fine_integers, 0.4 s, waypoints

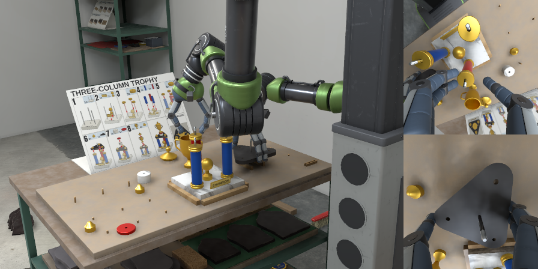R 491 -129 65, 0 0 -100, -100 2 0, 125, tips 0 -71 146, 12 71 147, -12 71 147. L 484 91 196, -1 -3 -100, 58 81 -3, 44, tips 0 31 145, 12 -30 146, -12 -30 147. Base. Camera -659 840 638, 78 -54 -32, -58 -82 -4
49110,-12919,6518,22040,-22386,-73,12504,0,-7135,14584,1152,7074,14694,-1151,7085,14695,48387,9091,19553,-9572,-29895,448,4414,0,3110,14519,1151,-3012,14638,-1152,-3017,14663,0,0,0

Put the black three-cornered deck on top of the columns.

48822,-3499,20286,21826,-22404,-390,11046,0,-5423,15022,1152,5580,15068,-1152,5585,15077,45961,25092,16508,-9577,-29889,343,4405,0,3060,14514,1151,-2980,14635,-1151,-2980,14656,4,-13,-2
